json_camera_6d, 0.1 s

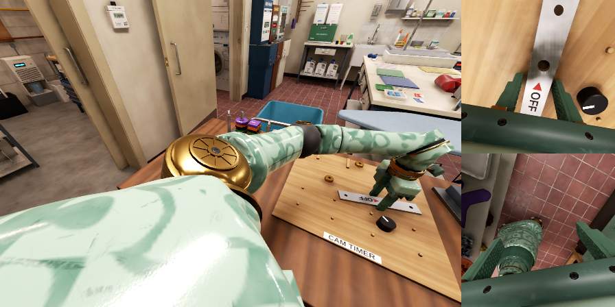R 389 437 -65, 0 78 62, 12 62 -78, 110. L 465 147 546, -1 78 62, -25 60 -76, 46. Base. Head 83 38. Camera 477, 0 -78 -62
{"right": {"position": [0.389, 0.437, -0.065], "rotation": [0.993, -0.074, 0.093, 0.119, 0.617, -0.778], "gripper": 0.110}, "left": {"position": [0.465, 0.147, 0.546], "rotation": [0.967, 0.164, -0.194, -0.254, 0.600, -0.759], "gripper": 0.046}, "base": [0.000, 0.000, 0.000], "head": [1.452, 0.670]}

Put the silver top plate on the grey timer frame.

{"right": {"position": [0.389, 0.437, -0.065], "rotation": [0.993, -0.074, 0.093, 0.119, 0.617, -0.778], "gripper": 0.110}, "left": {"position": [0.465, 0.147, 0.547], "rotation": [0.967, 0.164, -0.194, -0.254, 0.600, -0.759], "gripper": 0.006}, "base": [0.000, 0.000, 0.000], "head": [1.451, 0.670]}
